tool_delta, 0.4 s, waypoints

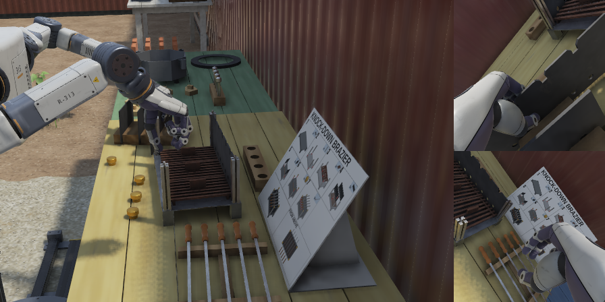R -132 439 1067, 0 100 0, 85 0 53, 24, tips 15 27 124, 24 66 125, 6 66 125, -10 40 66, -21 39 60. L -245 649 1830, 8 100 -3, -95 9 30, 5, tips 15 -35 124, 21 -56 126, 4 -54 125, -12 -56 122, -28 -58 109. Base. Camera 732, -1 39 92, 100 2 0

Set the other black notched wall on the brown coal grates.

R500500500501500500500t500500500i500501500m500500500r500500500l500500500 L500500500500500500495t501486495i499511497m501506498r500509500l501509500 B500500500
